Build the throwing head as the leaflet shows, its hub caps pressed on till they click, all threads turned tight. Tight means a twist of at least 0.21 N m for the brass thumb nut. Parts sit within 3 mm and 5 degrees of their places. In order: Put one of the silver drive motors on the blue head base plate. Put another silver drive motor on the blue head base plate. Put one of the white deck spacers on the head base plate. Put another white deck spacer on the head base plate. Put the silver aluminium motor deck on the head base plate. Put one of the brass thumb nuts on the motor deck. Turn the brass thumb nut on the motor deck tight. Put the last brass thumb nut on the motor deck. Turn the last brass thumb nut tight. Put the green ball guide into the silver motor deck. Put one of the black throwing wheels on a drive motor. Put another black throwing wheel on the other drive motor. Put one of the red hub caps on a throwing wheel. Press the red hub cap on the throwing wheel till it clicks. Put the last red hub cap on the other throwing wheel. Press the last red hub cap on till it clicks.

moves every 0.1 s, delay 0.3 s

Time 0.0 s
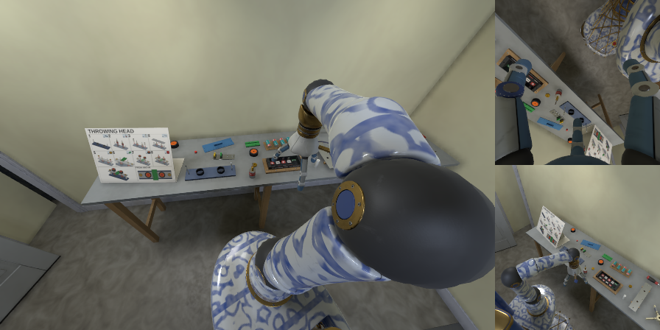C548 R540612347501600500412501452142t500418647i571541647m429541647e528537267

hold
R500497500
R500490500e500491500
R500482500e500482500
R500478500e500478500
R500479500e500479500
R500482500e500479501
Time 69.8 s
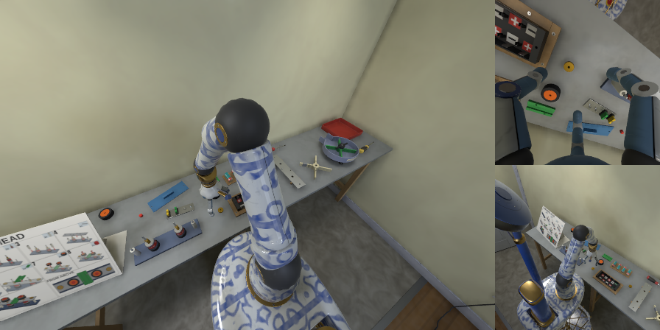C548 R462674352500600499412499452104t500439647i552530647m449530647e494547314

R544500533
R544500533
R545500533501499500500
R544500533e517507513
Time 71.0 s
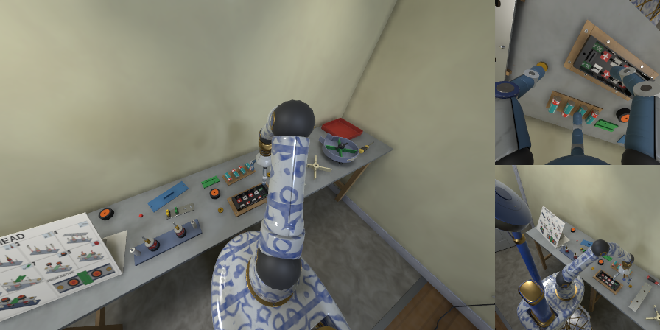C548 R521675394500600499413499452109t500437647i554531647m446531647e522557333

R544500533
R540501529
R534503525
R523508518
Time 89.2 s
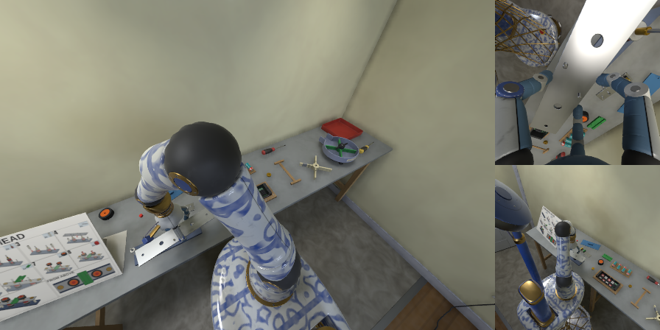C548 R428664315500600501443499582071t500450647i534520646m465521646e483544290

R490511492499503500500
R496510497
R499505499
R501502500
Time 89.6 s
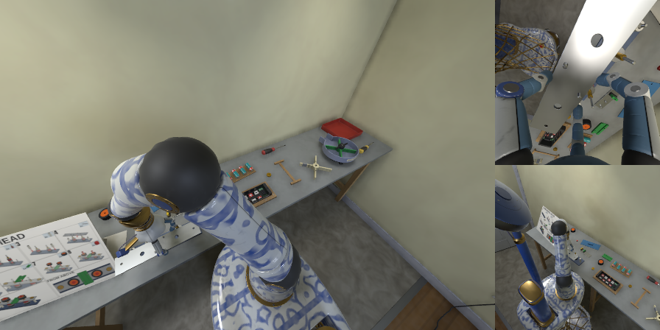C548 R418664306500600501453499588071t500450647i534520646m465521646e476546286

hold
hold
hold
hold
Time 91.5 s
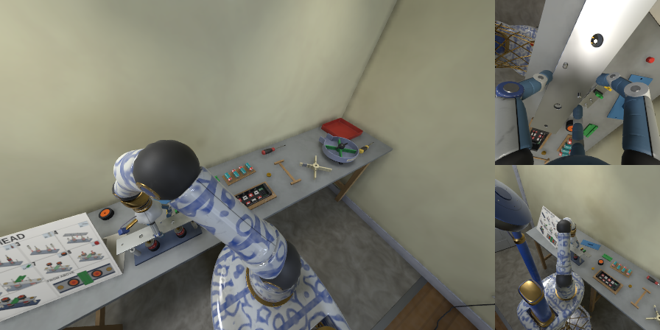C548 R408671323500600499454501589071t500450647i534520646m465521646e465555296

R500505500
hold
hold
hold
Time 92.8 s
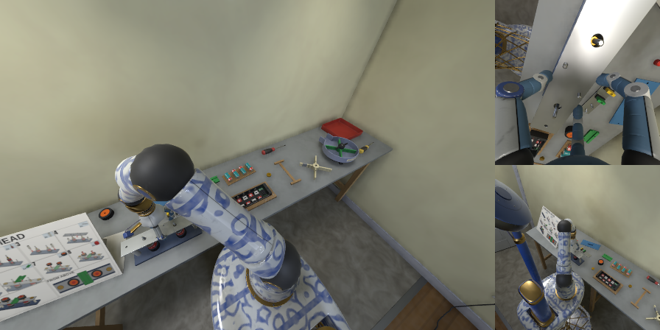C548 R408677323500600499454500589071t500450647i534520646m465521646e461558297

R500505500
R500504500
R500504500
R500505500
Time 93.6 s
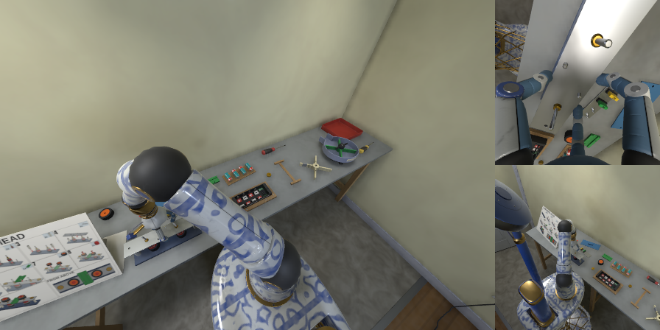C548 R408682323500600499454501589071t500450647i534520646m465521646e459561298

R500505499
R500505500
R500504500
R500503500
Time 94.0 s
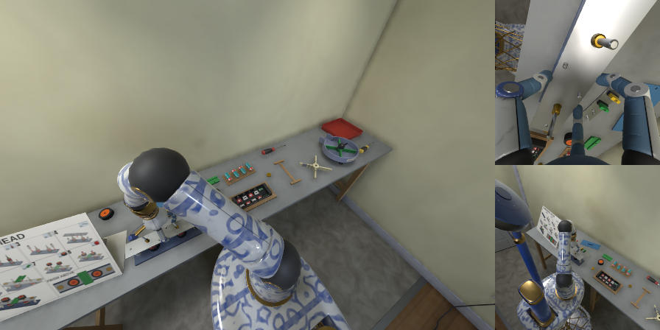C548 R408685323500600499454501589071t500450647i534520646m465521646e458562298

hold
hold
R501500500t500514498i497494499m503491499
Rt500505500i499497500m501497500
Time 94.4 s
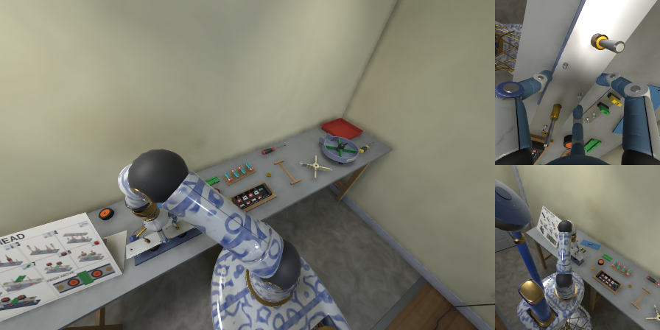C548 R408687323500600499454501589071t500450647i534520646m465521646e457563299

Rt500499500i501500500m499500500
R500500500t500499500m499500500
Rt500499500i502500500m498501500
Rt500498500i503501500m497501500
Rt500495500i508504500m493503500
Rt500491500i515508500m487506500
Rt500494500i512506500
Rt500499500i507503500m494503500
R500500500t500503500i502501500m498501500
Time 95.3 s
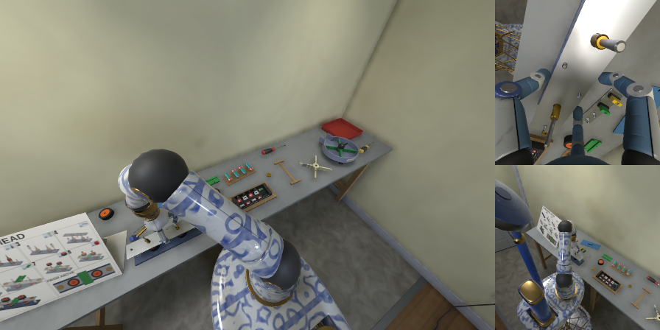C548 R408687323500600499454501589084t500444647i540524646m459524646e457563299

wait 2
R500499500
R500497500
R500493500
R501487500
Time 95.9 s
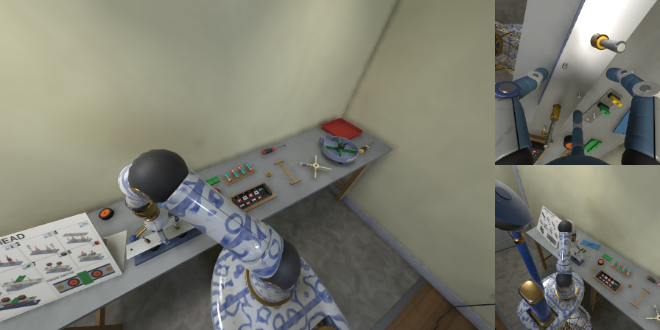C548 R408687323500600499454501589098t500442647i549528646m451528646e457563299

R501476500
R500466500
R501461500
R502462501t500503500i497498500m503498500
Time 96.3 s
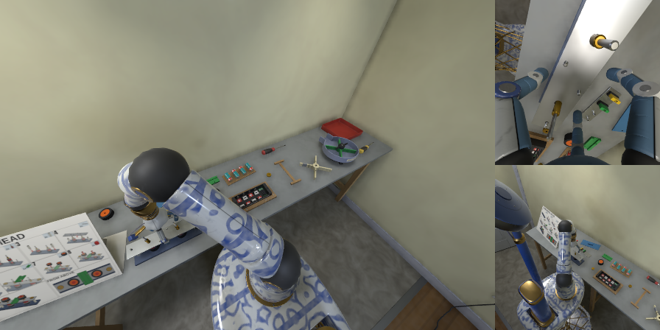C548 R408684323500600499454501589098t500443647i549528646m451528646e459561298

R508472505499497500500t500509500i492496500m508495500
R516485509500494500500t500512500i489494500m511494500
R527496516500491500500i489494500m511494500
R536504520500487499500t500508500i490494500m510494500
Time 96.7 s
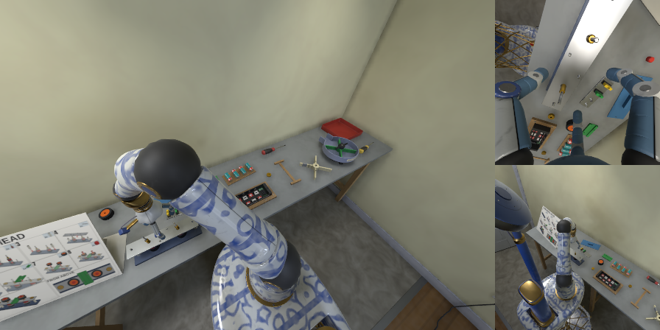C548 R408668323499600499454500589097t500443647i549528646m452528646e466554295

R541509524500485499500t500511500i490494500m510494500
R544510526501484500500t500511500i496497500m504497500
R546510526501483500500t500506500i496498500m504497500
R546509526500483500500i497499500
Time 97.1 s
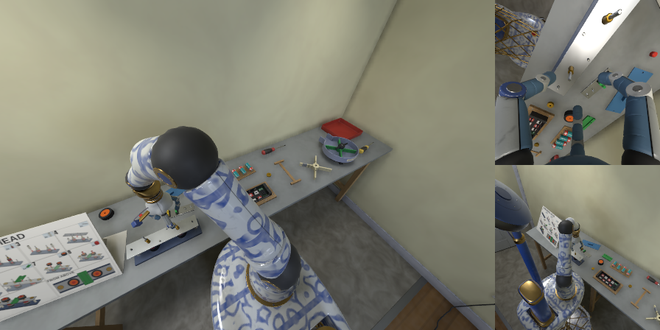C548 R419665329499600499442501582069t500456647i536521646m464521646e474550298

R545510526500483499500t500505498i492495498m508495498
R546512526501483499500t500502500i499499500m501500500
R542518524501484500500t500506499i495497499m506497499
R537526522501486500500t500499501i502501501m498502501
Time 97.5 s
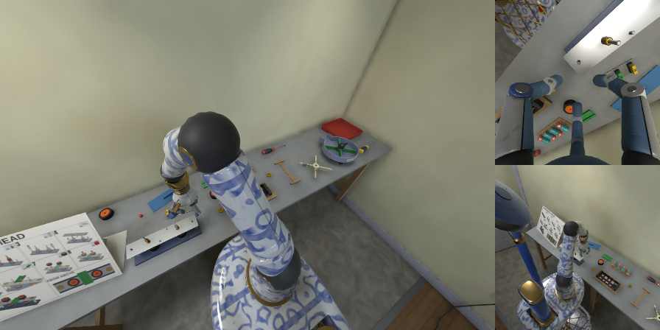C548 R439669340499600499423500564053t500465647i530518646m470517646e483547304

R527535517501489499500
R517538510501493499500
R509532505500496500500
R504522502m499500500
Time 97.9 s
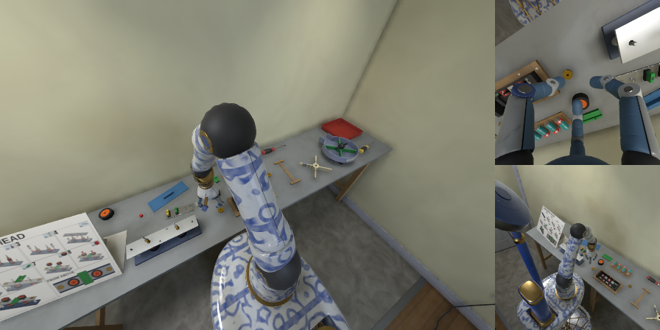C548 R458678351499600499410499544044t500470646i526515646m475515646e488549313

R501513500
R500507500
R500503500
hold
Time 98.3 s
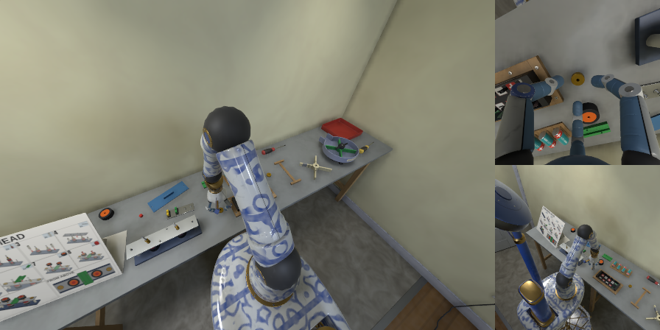C548 R463692353499600499407500537049t500467647i528516646m472517647e486556323

hold
R499505501
R499511501t500504500i498499500m502499500
R499515501t500503499
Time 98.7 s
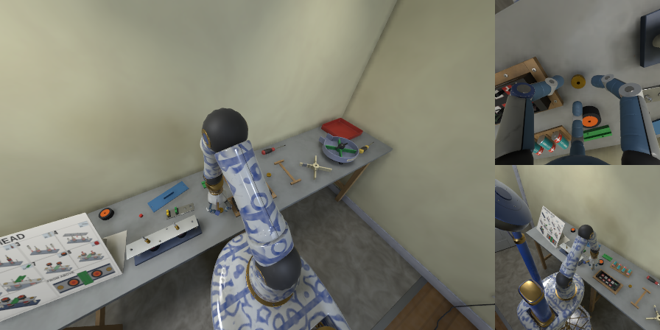C548 R463694353499600499407500537049t500467647i528516646m471516647e485557324

R499517501501500499500t500507498i492496498m508496498
R499513501t500502500i497498500m503498500
R500507500500500500500t500504499i495497498m505497498
R501503500t500499501i501500501m499500501
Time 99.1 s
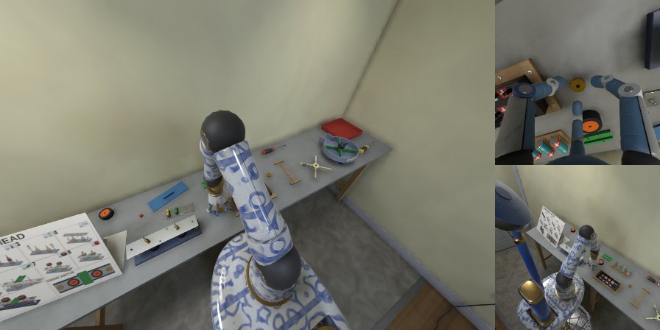C548 R463698354500600499407500537046t500470647i527516646m473516647e483560327

Ri501501501
hold
Rt500502500i499499500m502499500
Rt500505500i496498500m504498500
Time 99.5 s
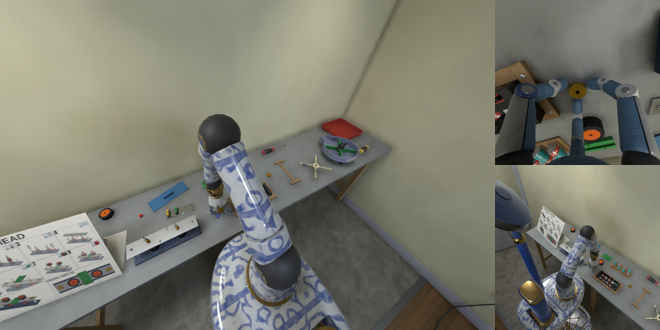C548 R463702354500600500407500537036t500474646i522513645m478513645e481563329

Rt500505500m504498500
Rt500505500i496498500m504498500
Rt500505500i496498500m504498500
Ri496498500m504498500
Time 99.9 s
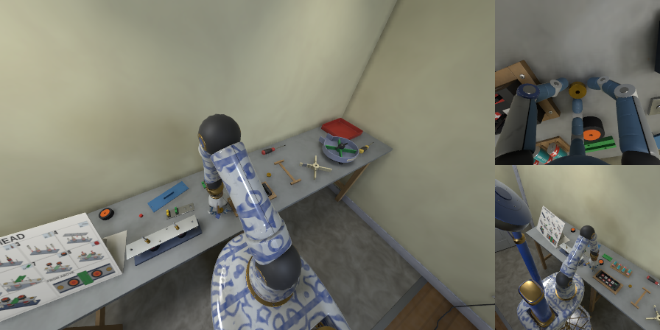C548 R463702354500600500407500537033t500476647i522513646m478512646e481563329

Rt500501499i499499499m501499499
Rt500505497i493496496m507496496
Rt500510495i487492493m513492493
Rt500512494i485491492m516491492
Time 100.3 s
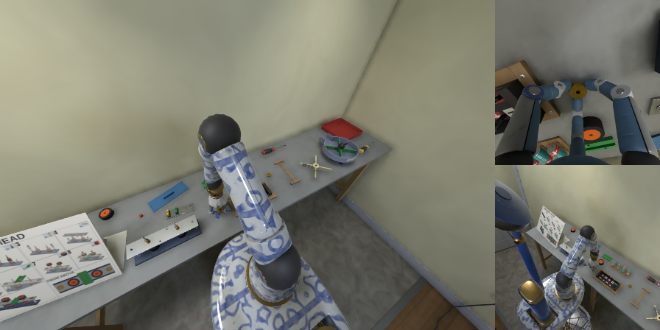C548 R463702354500600500407500537025t500480647i518511647m482511647e481563329

Rt500512495
Ri487492493
Rm514493493
hold
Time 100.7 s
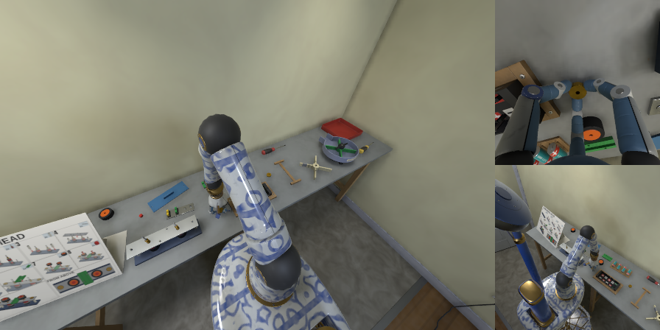C548 R463702354500600500407500537022t500481645i517510645m483509645e481563329

hold
R500494500
R500486500
R499475498500499500500
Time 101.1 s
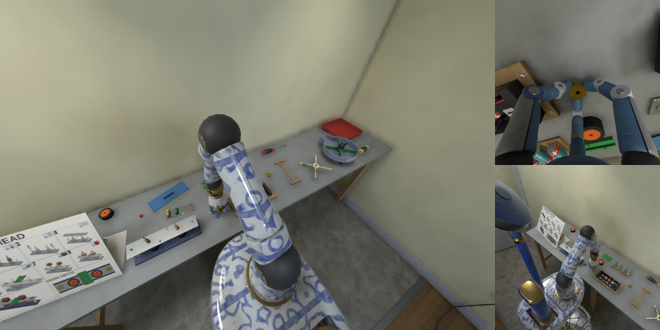C548 R463702354500600500407500537022t500482646i517510645m483510645e481563329

R496466496500496500500
R489461492500491500500
R484462488500486500500
R481469485500483500500
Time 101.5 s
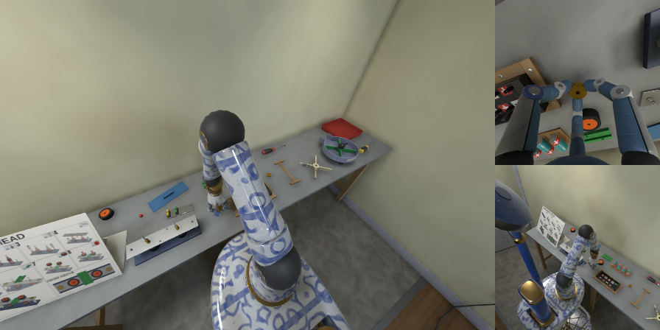C548 R463696354500600500407500537022t500482646i517510645m483510645e483559325

R480479484500482500500
R479486484499481500500
R479488484499481500500
R479489485500482500500
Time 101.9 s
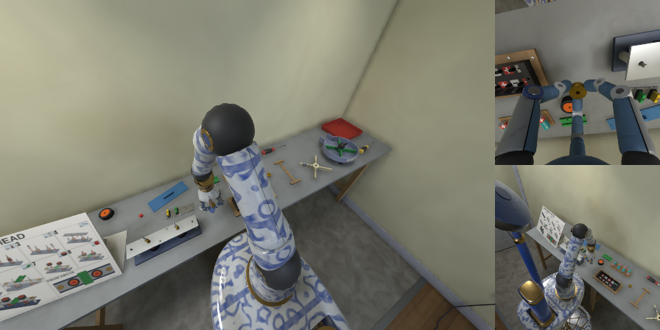C548 R455679348500600501401500515022t500482646i517510645m483510645e488550315

R479489484500482500500
R479489484500482500500
R480489485500482500500
R480491485500482500500
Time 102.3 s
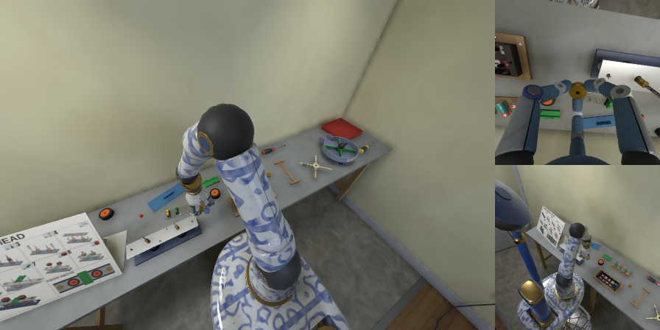C548 R446674341500600500401500486022t500482646i517510645m483510645e487548310

R482496486499484500500
R488505491499489500500
R494512495500494500500
R498511498
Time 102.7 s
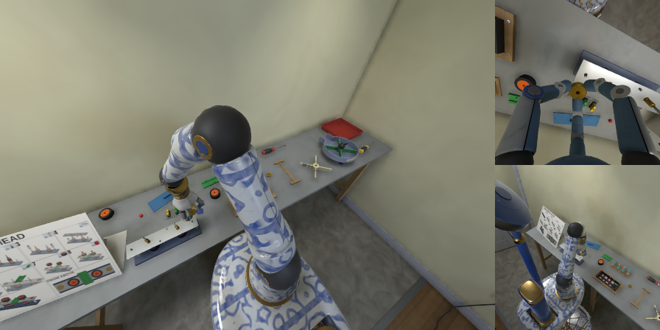C548 R438670335500600501407501463022t500482646i517510645m483510645e486547308

R499507499
hold
hold
hold
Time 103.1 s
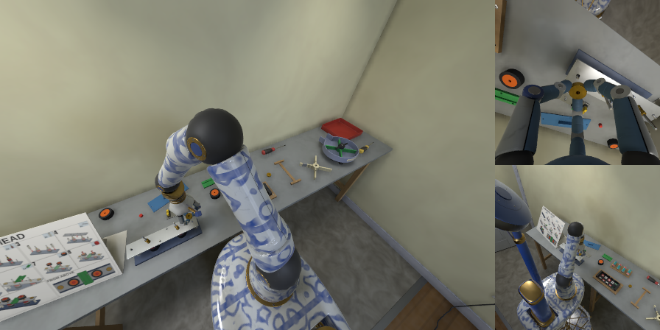C548 R434673333501600500412501453022t500482646i517510645m483510645e483549309

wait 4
R501504500
R501508500
R501511500
R501511499
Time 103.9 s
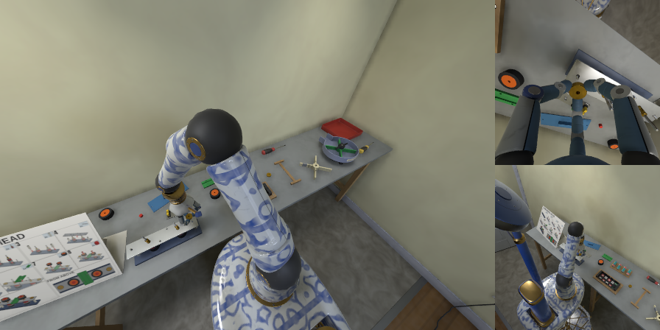C548 R434674333500600500412500453022t500482646i517510645m483510645e482550309

R501508499
R501505500i487491494m514492493
hold
hold
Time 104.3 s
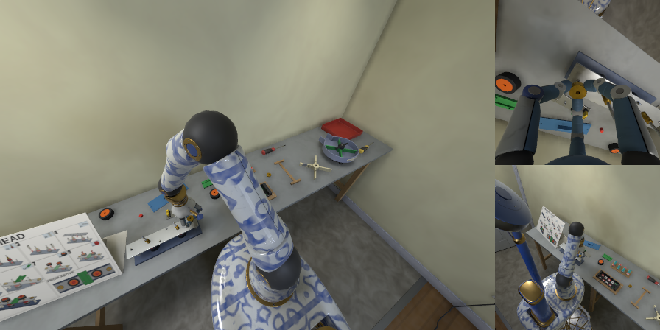C548 R434679332500600500412500453022t500482646i517510645m483510645e480552311

hold
R499501500
R499503500
R500505500
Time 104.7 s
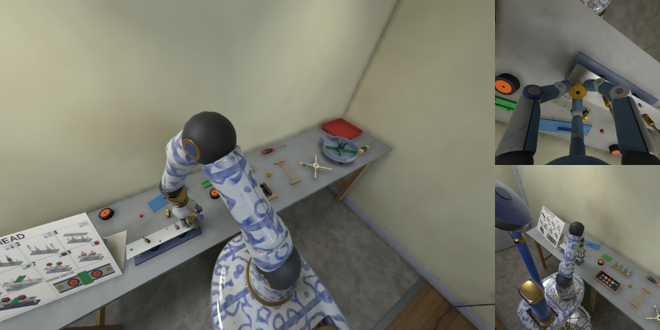C548 R435680332500600500412500453022t500482646i517510646m483510645e479552312

R500505500
R500505500
R500505500
hold
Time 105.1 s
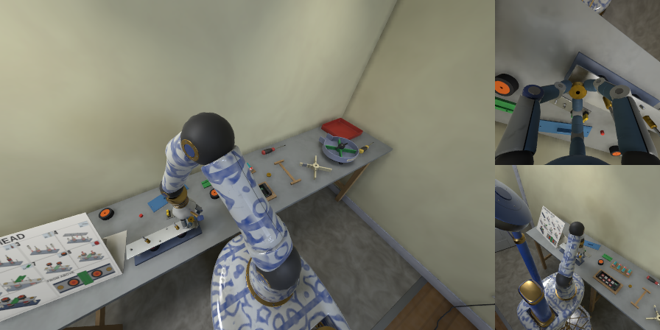C548 R434682332500600500412500453022t500482646i517510646m483510645e479553312

R500499500
hold
hold
hold
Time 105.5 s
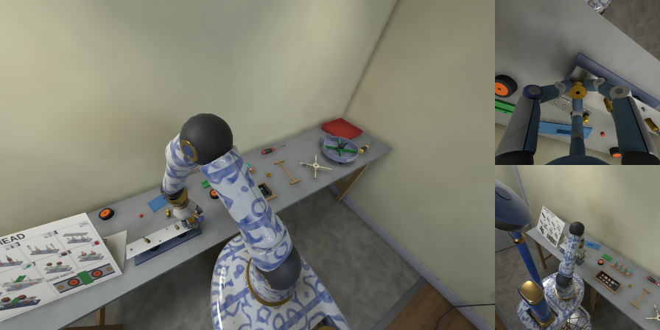C548 R434683332500600500412500453022t500482646i517510646m483509645e478554313

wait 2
R500500500499513501500
R500500500499528502500
R500500500498540502500
R500500500497548502500t500511495m512492493
R500500500497552502500
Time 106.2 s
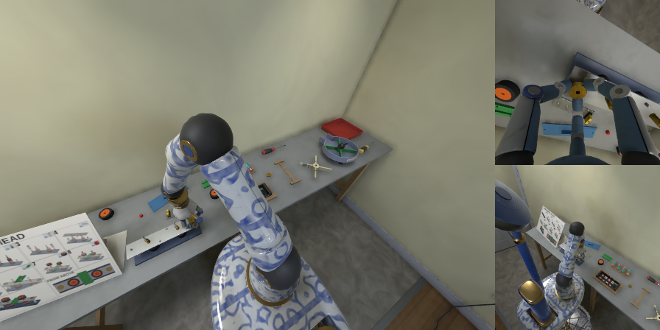C548 R434683332499600499406499466022t500482646i517509646m483510645e478554313

R500500500497552501500
R499500500496552501500
R499500500496552500500
R499500500496552499500
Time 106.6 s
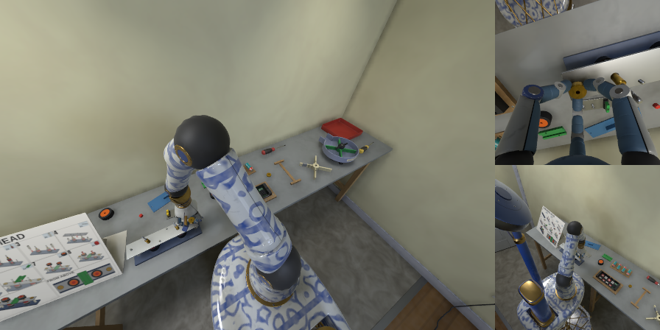C548 R434683332496600498404497528022t500481646i517509646m484510645e476553309

R499500500497551498500t500511495i487493492m512493494
R499500500497552498500
R499500500497552499500
R499500500497552499500
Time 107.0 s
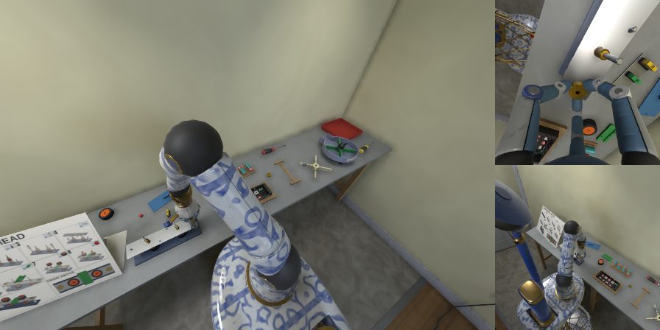C548 R434683332494600496462501592022t500481646i517509646m483509645e474552305

R499499500496551498500
R499499500496552498500
R499500500497552498500i489492494
R500500500497551498500
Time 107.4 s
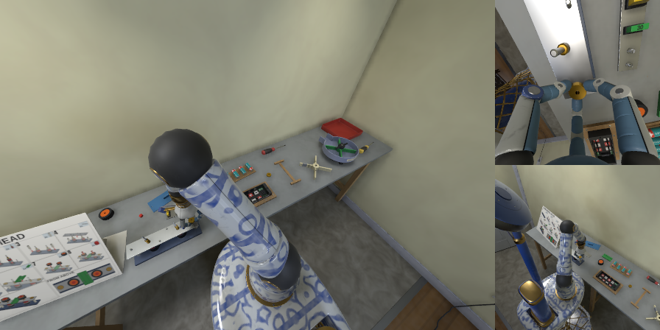C548 R434683332494600497539505592022t500481646i516510645m483509645e470553300

R499500500496552498500
R499500500496552498500
R499500499497552498500t500508497i491494496m509494496e488506483
R499500499497552498500t500502499i497498499m503498499
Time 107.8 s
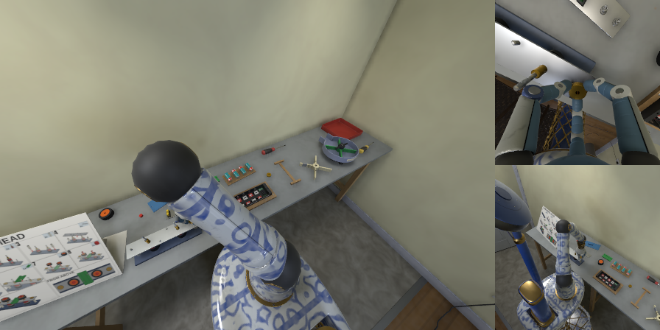C548 R434683333494600497589507545022t500482646i516509645m483510645e465554294

R500500499496550498500t500499500i500499500m499500500
R500500500496544499500t500498500i500500499
R500500500498531499500t500498500i500501500m498500500
R500500499500504499500t500497500i500502500m498501500
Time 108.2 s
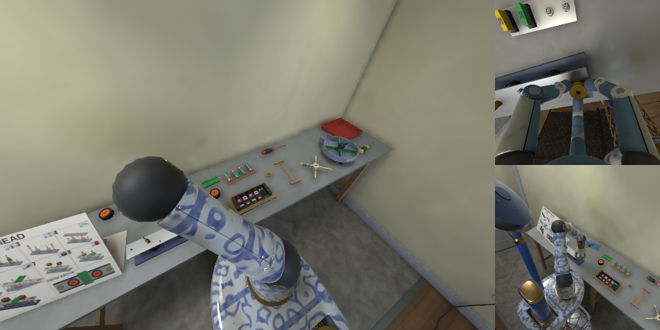C548 R434683333494600497595505468023t500482646i518510646m483511646e461557288

R500499499502477500500t500498500i500502500
R500498500503458502500m499500500
R500497501503447502500i499500499
R500497500504443502500
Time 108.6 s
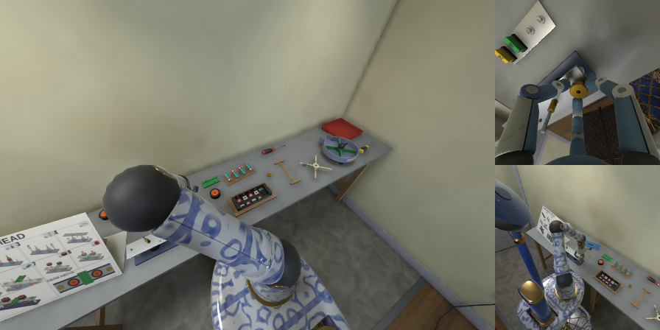C548 R434683333494600497574502433028t500479646i520510646m481511646e459558285

R500498500504443502500
R501498500504443502500t500499500
R501498500504443503500
R500498500503443503500t500499500i500500501
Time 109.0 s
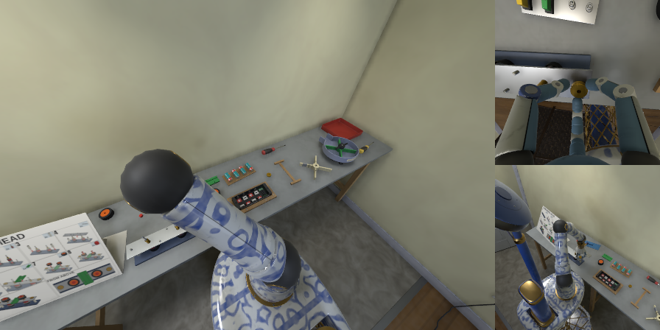C548 R434682332494600497599506511029t500478646i520512645m480511646e463555290

R500499501503444502500t500499500
R500499501504444502500i501500500m499501500
R501499500504443502500i501500500
R501499500504443502500
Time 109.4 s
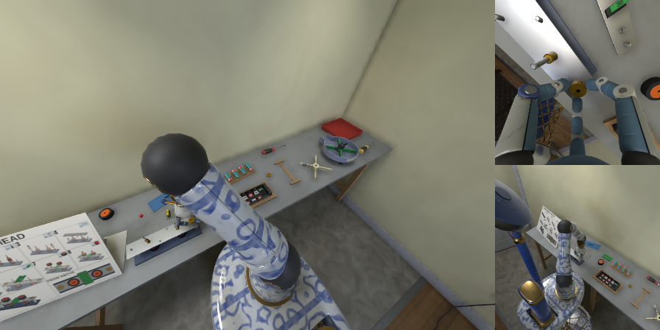C548 R434681332493600497564507577030t500477646i520512645m480511646e469553296

R500499500504443502500t500499500
R500499500504444502500i501501501
R500500500503443502500
R501500500503443502500m499501501
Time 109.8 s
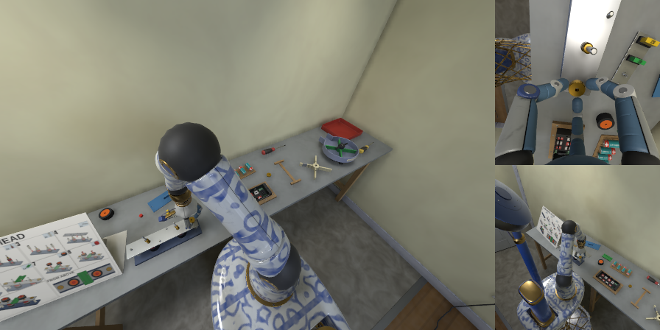C548 R434681332494600497471501596032t500476646i520512646m479512646e473551302

R501500501504443502500
R500500500504443502500
R500500500504444502500
R500500500504444502500
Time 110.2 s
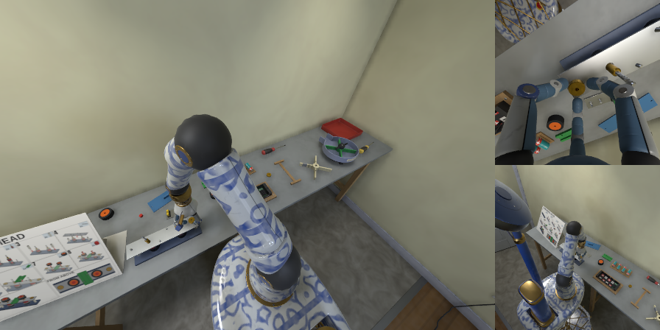C548 R434681332494600497408495540033t500475646i521512647m479512646e478551308

R501501500503443501500
R501501500503443501500e507504513
R500501501504444502500
R500501500504444502500
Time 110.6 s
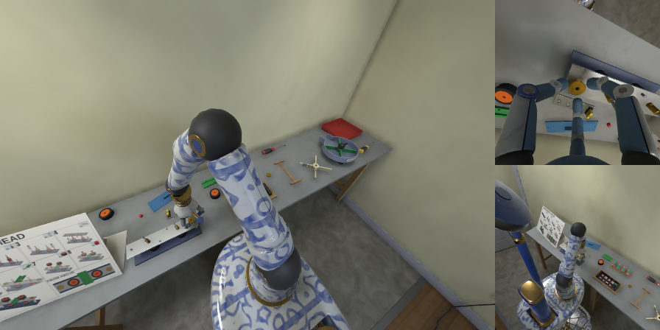C548 R434681332494600497411493455034t500475646i521513647m478513647e482552314

R501501500503443502500
R500501500503443502500
R500501500504443502500
R500502500504443502500
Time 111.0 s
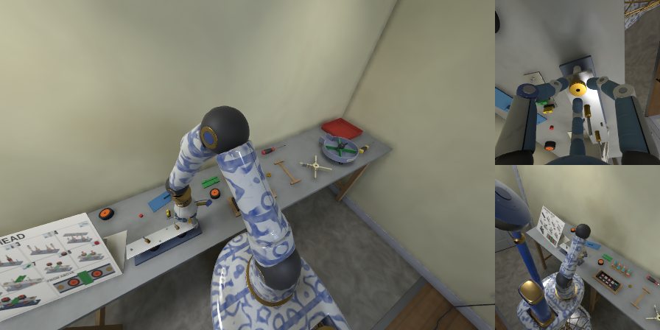C548 R434681332494600497477495403034t500475646i521513647m478513647e485554320

R501503500503445502500t500502501i498498500m503498500
R501502501503453502500t500504501i496497500m505497500
R500500500502464501500t500504500
R500500499501480500500i497498498m504498498
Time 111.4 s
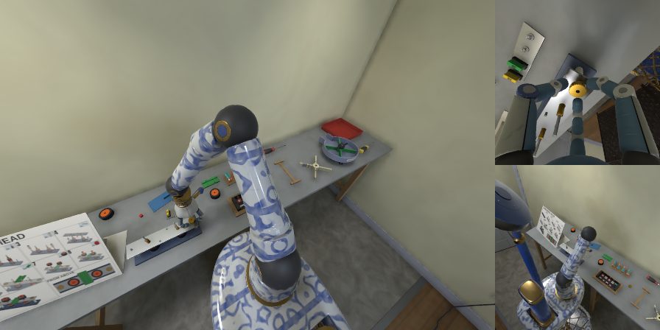C548 R434682332494600497559501419034t500475646i521512647m478513647e490557327

Rt500505497i493496496m508496495
R501500501500499500500t500501500i499500500m502499499
Rt500503499i497499499m505497498
Rt500507498i492495497m511494496
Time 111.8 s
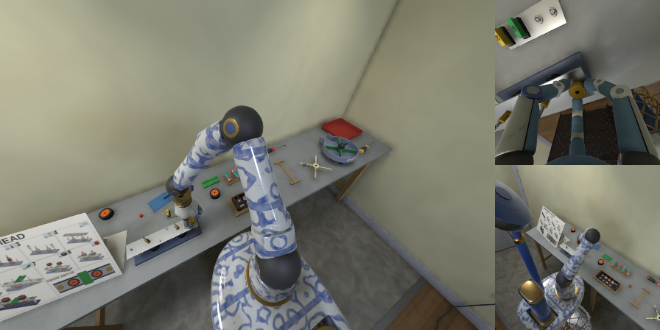C548 R434683332494600497588504453025t500479647i518510646m481510647e493560332

R500500500500503500500t500512495i486492493m517491492
R500499500499515500500
R500499500498529500500
R500499500497543499500t500509496i490495495m513492494
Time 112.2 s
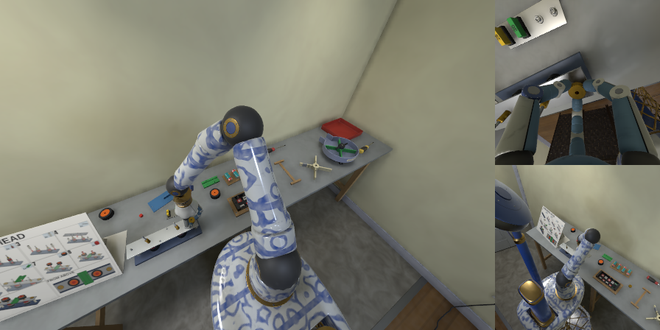C548 R434683333494600497588504453023t500481646i516509645m482510646e494560332

R500499500497553498500i489494494m513492493
R500499500497556498500i489495495
R500499500496558498500t500508496
R499499500496557498500
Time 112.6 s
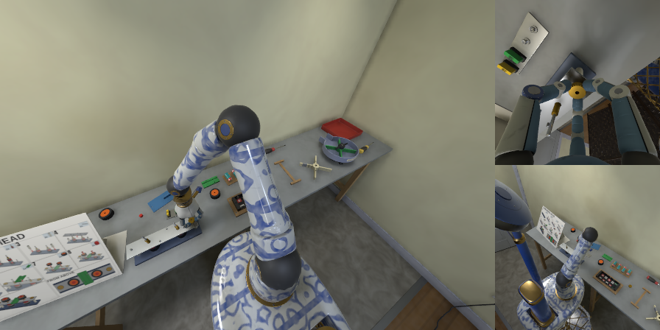C548 R434683332493600496562501422022t500481646i516509645m483510646e491558329

R499499500496557498500i488494494m513491493
R499499500497557498500t500509496i486493493m514490492
R499499500497557498500i485493492
R499499500496557498500
